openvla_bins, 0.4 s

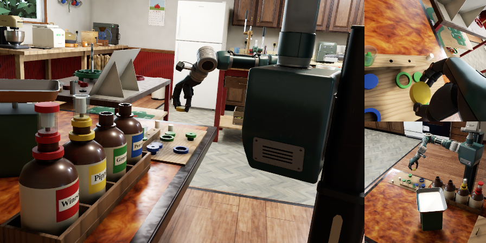R 1 -57 1305, -6 96 27, -59 -25 77, 38, tips 15 20 124, 24 74 125, 7 73 125, -10 41 58, -22 41 52. Base. Camera 1202, 7 -96 -25

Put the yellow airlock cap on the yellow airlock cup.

101 115 56 130 90 118 61 128 128 128 128 128 128 128 128 128 128 128 128 128 128 128 128 128 128
